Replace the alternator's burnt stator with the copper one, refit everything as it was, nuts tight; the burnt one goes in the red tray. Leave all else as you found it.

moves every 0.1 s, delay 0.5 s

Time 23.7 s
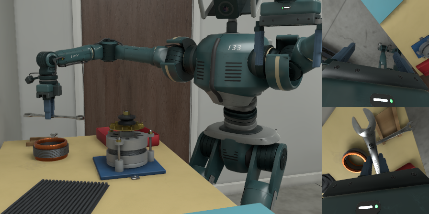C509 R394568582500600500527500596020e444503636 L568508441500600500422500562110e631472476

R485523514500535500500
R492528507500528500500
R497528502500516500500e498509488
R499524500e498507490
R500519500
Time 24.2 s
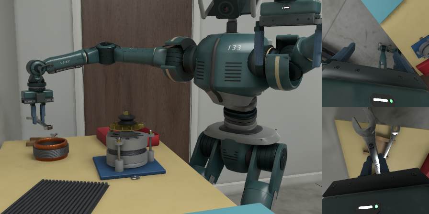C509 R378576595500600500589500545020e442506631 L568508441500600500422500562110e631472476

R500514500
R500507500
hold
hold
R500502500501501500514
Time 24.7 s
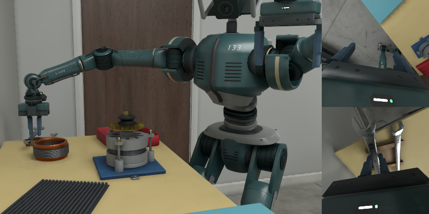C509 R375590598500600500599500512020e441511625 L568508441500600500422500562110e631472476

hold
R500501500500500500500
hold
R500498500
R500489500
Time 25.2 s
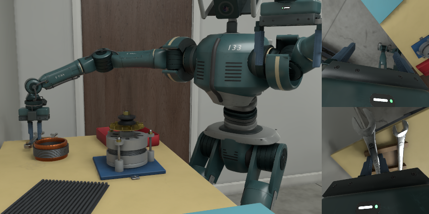C509 R375593598500600500599500512021e441512624 L568508441500600500422500562110e631472476

R501477500500498500500
R503462498500492500500
R508453495500487500500
R517453488501484500500
R527460481501482500500
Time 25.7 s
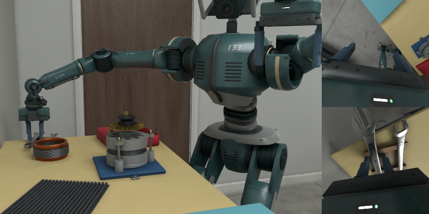C509 R375591598500600500599500512034e441511625 L568508441500600500422500562110e631472476

R535469475500482500500
R541478471500484500500
R544484469500485500500e505495511
R544486468500485499500
R544487469500486499500
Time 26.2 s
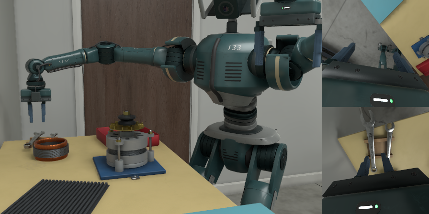C509 R382569593500600500594500535034e444503635 L568508441500600500422500562110e631472476

R544487468500485499500
R544487468500485499500
R545487467500485499500
R544487468500486500500e497487485
R544487468500486500500e497484483
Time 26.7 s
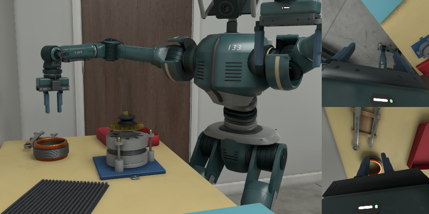C509 R405559577499600500580500560034e446501640 L568508441500600500422500562110e631472476

R544486468500485499500
R544487469500485499500
R544487469500485499500
R544487468500485500500
R543487468500485500500e501481466
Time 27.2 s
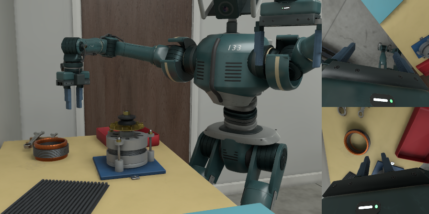C509 R429552560499600500560500580034e444496633 L568508441500600500422500562110e631473476

R544487468500486499500e503480464
R543486469500486499500
R542488470500486500500
R535492475499487500500
R527497480499489499500
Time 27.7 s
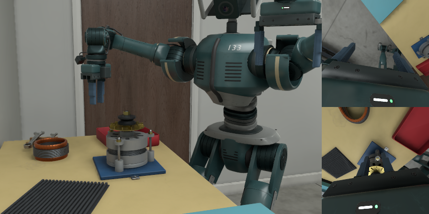C509 R452545542499600500536500593034e443487617 L568508441500600500422500562110e631472476

R516506488500491499500
R508513494500493500500
R503510498
hold
hold
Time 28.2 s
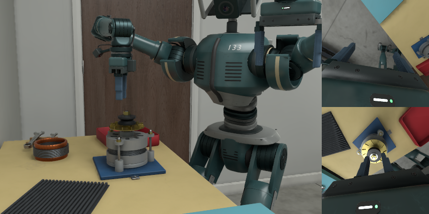C509 R472540528500600500512500599034e446480599 L568508440500600500422500562110e631472476

hold
hold
R499500500
hold
hold
hold
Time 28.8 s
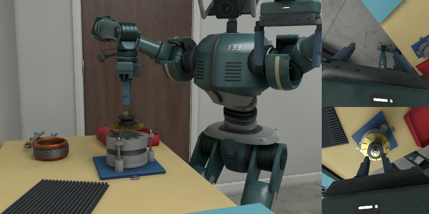C509 R474543526500600500506500600034e446481596 L568508441500600500422500562110e631472476

R500506501500499500493
R500511501
R500514500500499500500
R500513500
R500512500
R500510500
R500506500
hold
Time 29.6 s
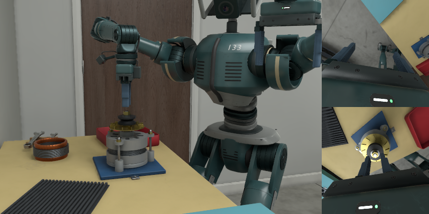C509 R474547527500600500505500600027e446483596 L568508441500600500422500562110e631472476

hold
R499500500500500500473
hold
hold
hold
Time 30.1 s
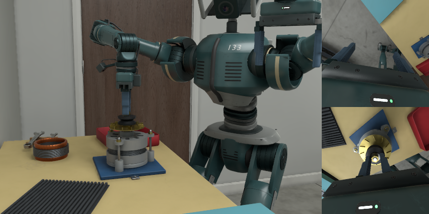C509 R474551527500600500504500600027e445485595 L568508441500600500422500562110e631472476

R500500501500496500500e501497501
R500500501500477500500
R500500501501457500500
R500500501501447500500
R500500501501444500500
R500500501501444501500e498504501
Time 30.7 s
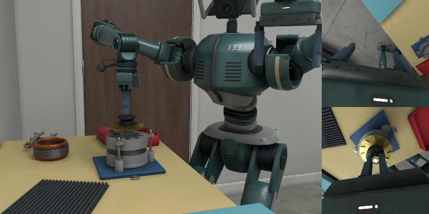C509 R474551526500600500504500600018e445485595 L568508440500600500422500562110e631472476

R500500502500444501500
R500500502501445501500
R499500502501445501500
R499500502501443501500e499504500
R499500503501444501500
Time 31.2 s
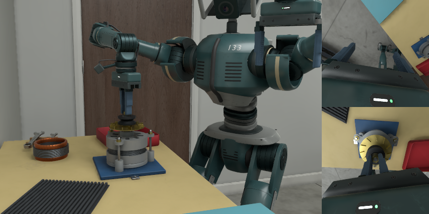C509 R474551526500600499422501562018e444488595 L568508440500600500422500562110e631472476

R498500503500444501500
R498500502500443502500
R497500502500444502500e499502501
R497500502500444502500
R497500502500445502500
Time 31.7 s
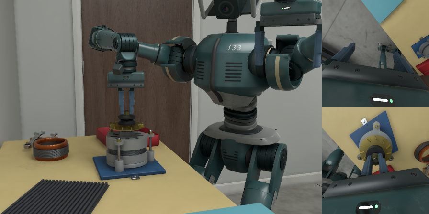C509 R475551526501600500403501476018e444491595 L568508440500600500422500562110e631473476

R497500501500444502500
R497500501500444502500e499503501
R496500501500444502500
R496500500500444501500
R497500500500444501500
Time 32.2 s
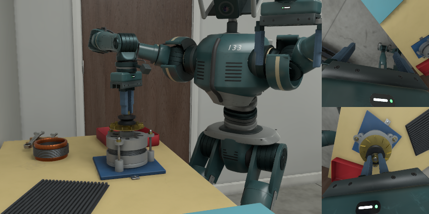C509 R475551526501600500471500404018e443494595 L568508440499600500422500562110e631472476

R497500500500445502500e500501499
R497500499500444501500
R497500499499444501500
R498500499499447501500
R498500499500467501500
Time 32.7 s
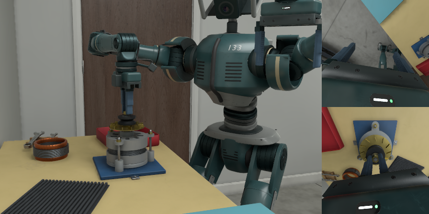C509 R475551527501600500567499426018e442497595 L568508441500600500422500562110e631472476

hold
R499500499499498501500
hold
hold
R499500499500500501510
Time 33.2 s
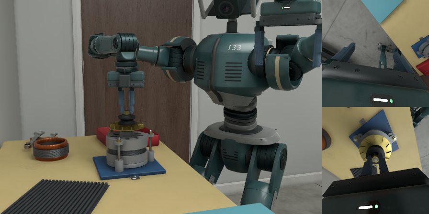C509 R474551527501600501599499513018e442499594 L568508441500600500422500562110e631472476

R499500499500500501509
hold
hold
R500500500499503500500
R500500500499522500500e501494501
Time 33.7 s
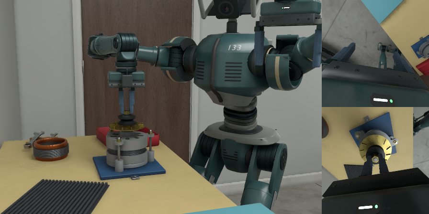C509 R474551527500600501599499517024e442499594 L568508441500600500422500562110e631472476

R500500500500543500500
R500499500500553500500
R500500500500554499500
R500500500499554499500
R500500500499554500500e501494501
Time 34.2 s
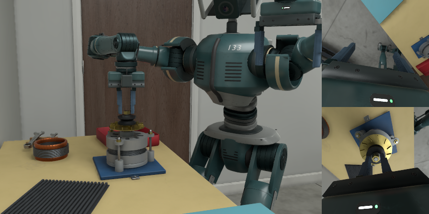C509 R474551527500600500600500504027e442498595 L568508441500600500422500562110e631472476

R500500500500555500500
R500500500500554499500
R500500500500554499500
R500500500500555500500e501493501
R500500499500554500500
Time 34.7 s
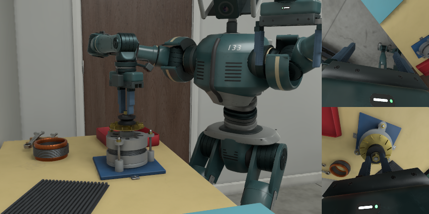C509 R474551527500600500550500413027e442496595 L568508441500600500422500562110e631472476

R500500500500554500500
R500500500500554500500
R500500500499554500500e502492501
R500500500499554500500
R500500500500553499500
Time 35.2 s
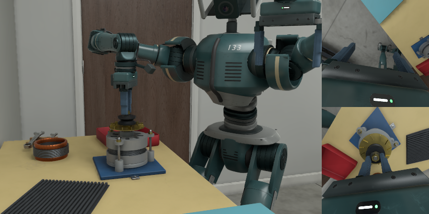C509 R474551526500600500462500407027e443493595 L568508441500600500422500562110e631472476

R500500500500554499500
R500500500500554500500
R500500500500555500500e502492500
R500500500500554500500
R500500500500555500500
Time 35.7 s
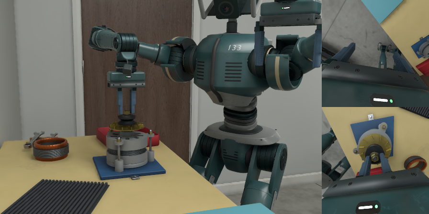C509 R474551527500600500402500482027e444490595 L568508441500600500422500562110e631472476

R500500500500554500500
R500500500500554500500e503491501
R500500500499553500500
R500500500499554500500
R500500500500551499500
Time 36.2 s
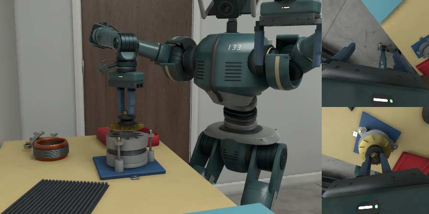C509 R474551527500600500432500574027e444487595 L568508441500600500422500562110e631472476

R500500500500532499500
R500500500500512500500
hold
hold
R500500500500500500473
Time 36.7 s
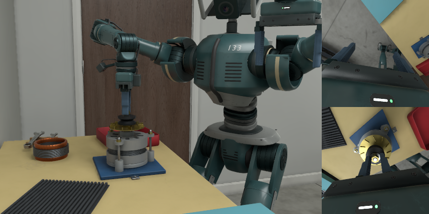C509 R474551527500600500524500597027e446484595 L568508441500600500422500562110e631473476

hold
hold
hold
R500500500500496500500
R500500500500477500500
R500500500500457500500e499503500
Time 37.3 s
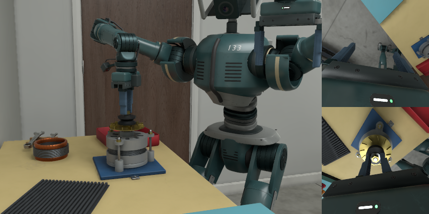C509 R474551527500600500534500594021e446484595 L568508441500600500422500562110e631473476

R500500500500448500500
R500500501500447501500
R500500501500445501500
R500500501501446501500
R500500501501446501500e499504498
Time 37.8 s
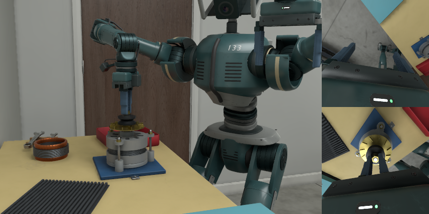C509 R474551526500600500512500599018e446485595 L568508441500600500422500562110e631473476

R500500502500446501500
R499500502500447501500
R499500502501446501500
R499500502501446501500e499503500
R499500502500446501500
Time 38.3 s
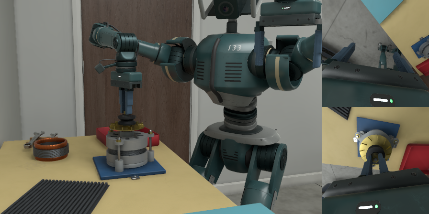C509 R474551526500600500423501564018e444488595 L568508440500600500422500562110e631472476

R498500502500446501500
R498500502500446502500
R498500502500446502500e499503501
R497500502500446502500
R497500502500445502500
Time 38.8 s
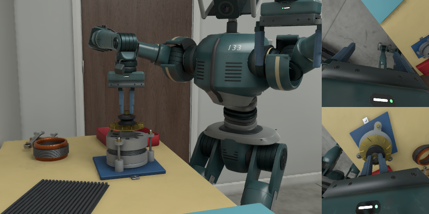C509 R475551526501600499405501470018e443491595 L568508440500600500422500562110e631472476

R497500501500446502500
R497500501500446501500e500502499
R497500501500447501500
R497500500500446502500
R497500500500446502500
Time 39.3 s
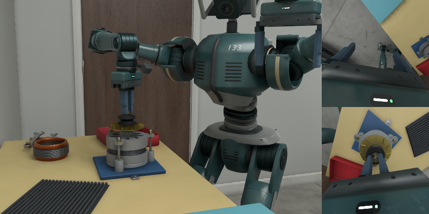C509 R475551526501600500475500403018e443494595 L568508440500600500422500562110e631472476

R497500500500446501500e500502499
R497500500500447501500
R498500499499447501500
R498500499499450501500
R498500499499468501500
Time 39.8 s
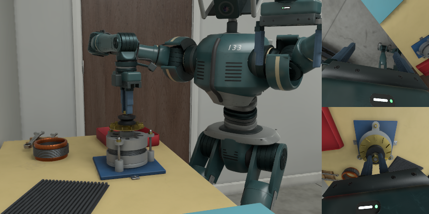C509 R475551527501600500568500427018e442497595 L568508441500600500422500562110e631472476

R498500499499488501500
hold
hold
R499500499500501501510
R499500499500501501509
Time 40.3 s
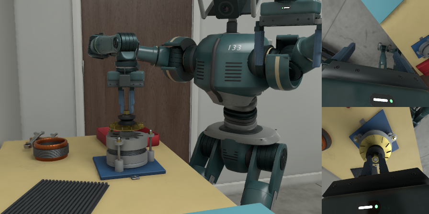C509 R474551527501600501599499514018e442499594 L568508441500600500422500562110e631472476

hold
hold
R500500500499504500500
R500500500499522500500e500495503
R500500500500542500500
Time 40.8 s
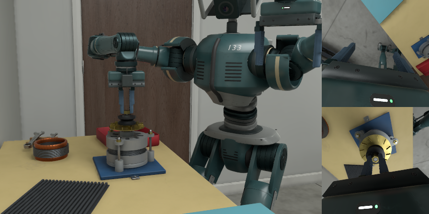C509 R474551527500600501599499517024e442499594 L568508441500600500422500562110e631472476

R500499500500552500500
R500500500500555499500
R500500500500555499500e501495500
R500500500500554500500
R500500500500554500500
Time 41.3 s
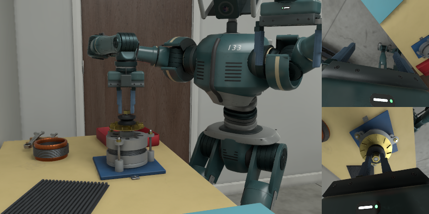C509 R474551527500600500600500494027e442497595 L568508441500600500422500562110e631472476

R500500500500554500500
R500500500499554500500e501493502
R500500500499554500500
R500500500500554499500
R500500500500555499500
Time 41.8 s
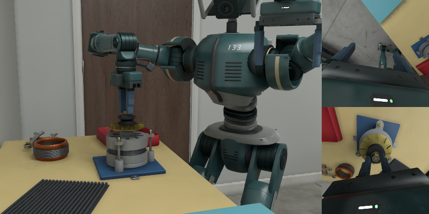C509 R474551527500600500549500413027e443495595 L568508441500600500422500562110e631472476

R500500500500555500500e502492500
R500500500500554500500
R500499500499554500500
R500500500499554500500
R500500500500554500500
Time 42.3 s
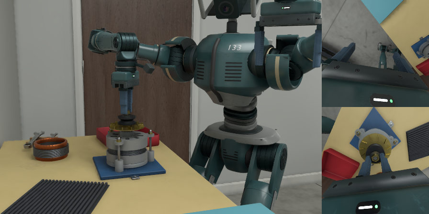C509 R474551527500600500452500412027e443493595 L568508441500600500422500562110e631472476

R500500500500555499500e502493500
R500500500500554499500
R500500500500554500500
R500500500500554500500
R500500500500555500500e503491500
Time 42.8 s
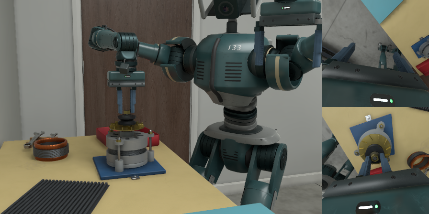C509 R474551527500600500400500493027e444490595 L568508441500600500422500562110e631472476

R500500500500554500500
R500500500500554500500
R500500500499554500500
R500500500500550500500
R500500500500532500500e502493500
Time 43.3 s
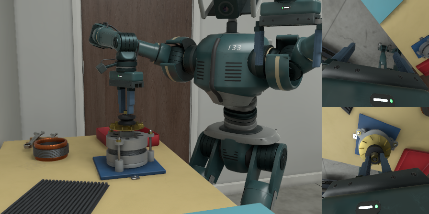C509 R474551527500600500441500581027e445486595 L568508441500600500422500562110e631472476

hold
hold
R500500500
R500500500500500500473
hold
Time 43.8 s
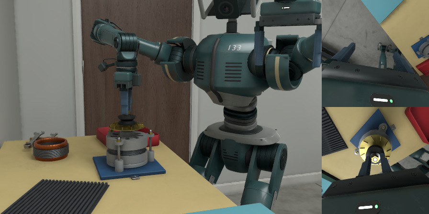C509 R474551527499600500534500594027e446483595 L568507441500600500422500562110e631472476

hold
hold
R500500500500496500500
R500500500500478500500
R500500500500458500500
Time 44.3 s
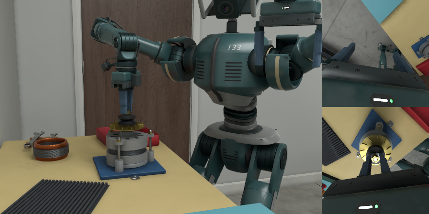C509 R474551527499600500535500594019e446483595 L568508441500600500422500562110e631472476

R500499500500448500500
R500499501501446500500
R500499501501446500500e499504500
R500500501500445500500
R500500501500445501500
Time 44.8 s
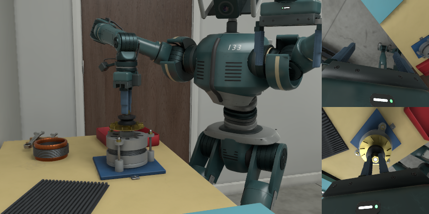C509 R474551526500600500504500600018e445484595 L568508440500600500422500562110e631472476

R500500502500446501500
R499499502500445501500e499504500
R499499502501446501500
R499499502501446501500
R499499502501446501500
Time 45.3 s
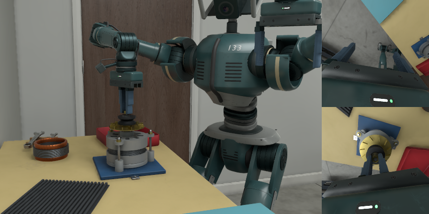C509 R474551526500600500418500557018e444488595 L568508440500600500422500562110e631473476

R498499502500445501500e499503501
R498499502500446501500
R497499502500446502500
R497499502500447502500
R497499502500446502500
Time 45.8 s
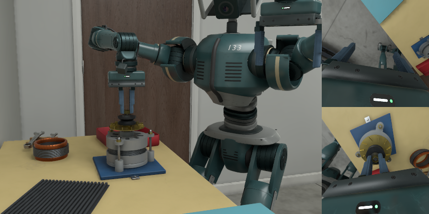C509 R475551526501600500412501452018e443492595 L568508440500600500422500562110e631472476

R497499501500445502500e500502499
R497499501500445502500
R497499501500446502500
R497499500500447501500e499502501
R497499500500446501500
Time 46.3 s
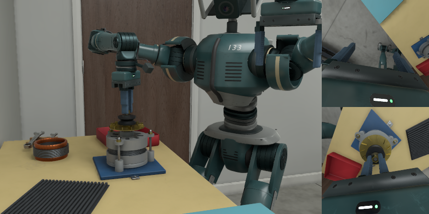C509 R475550526501600500483500401018e443495595 L568508440500600500422500562110e631472476

R497500500499446501500
R497499500499445501500
R498499499499446501500e500502500
R498499499499450501500
R498499499499468501500
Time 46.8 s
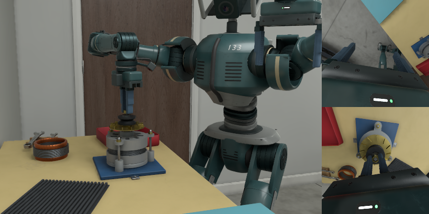C509 R475550527501600501575500433018e442496594 L568507441500600500422500562110e631472476

hold
hold
hold
R499500499499500501510
R499500499499500501509
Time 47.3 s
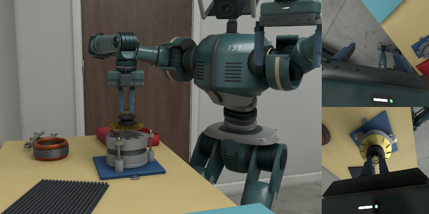C509 R474550527501600501599499515018e442498594 L568508441500600500422500562110e631473476

hold
R500499500500501500500
R500500500500512500500
R500500500500533500500
R500500500500547500500e501494500
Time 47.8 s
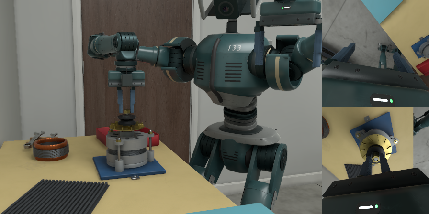C509 R474550527500600500599500517027e442498594 L567508441500600500422500562110e631473476

R500500500500552499500
R500500500499553499500
R500500500500553500500
R500500500500553500500e501494500
R500500500500553500500
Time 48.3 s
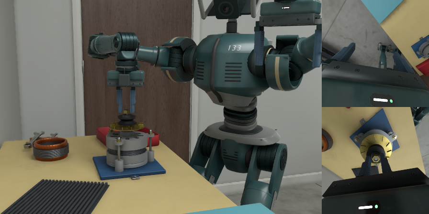C509 R474550527500600500597500476027e442497594 L568508441500600500422500562110e631473476

R500500500499552500500
R500500500499552499500
R500500500500554499500e501493502
R500500500500554500500
R500499500500552500500
